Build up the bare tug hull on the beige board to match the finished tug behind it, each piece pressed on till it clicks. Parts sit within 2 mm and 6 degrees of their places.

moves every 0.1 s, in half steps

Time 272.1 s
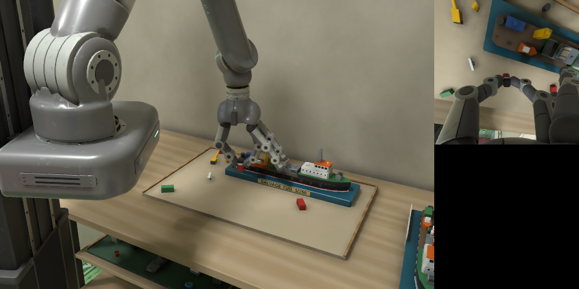C523 R518617510506600499598493480009t500483675i530609669m500515677r470608669e475465476

R584436496499432502500i500493504r500492505
R598456498500422500500i500492504r500492505
R602470499500418500500
R600480498500418500500i500494503r500497502
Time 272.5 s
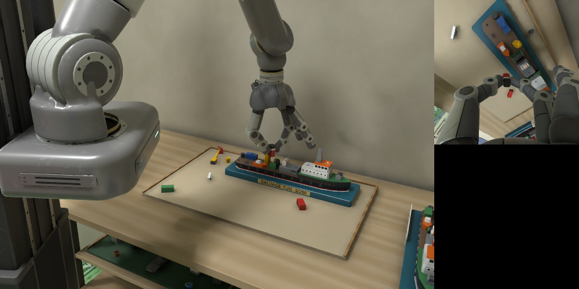C523 R539607510506600502592494539009t500483675i530600674m500515677r470600675e487463463

R600488498500418500500i500494503r500499500
R595496499500422500500
R580500499500434500500
R559508499500452500500r500498501
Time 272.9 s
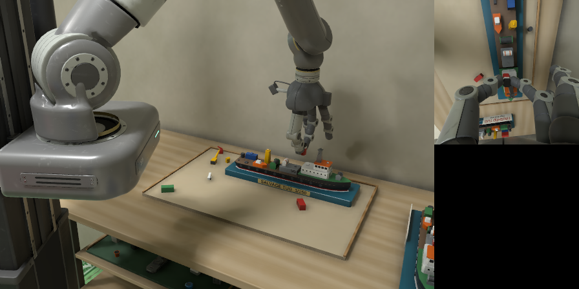C523 R557607509503600504561494579009t500483675i530596676m500515677r470599674e502470456

R534520499501472498500
R514526500501488498500i500499500r500497501
R503522499
R498514499
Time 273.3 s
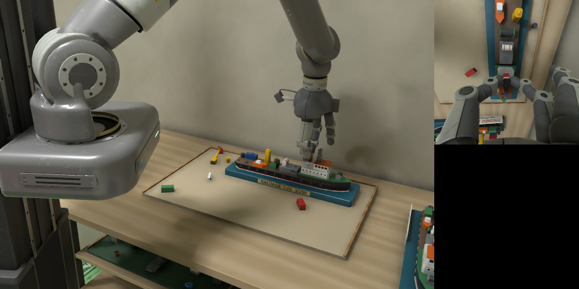C523 R561612509503600505550494586009t500483675i530594676m500515677r470596676e507475455

R498508499r500498501
hold
hold
R500500500
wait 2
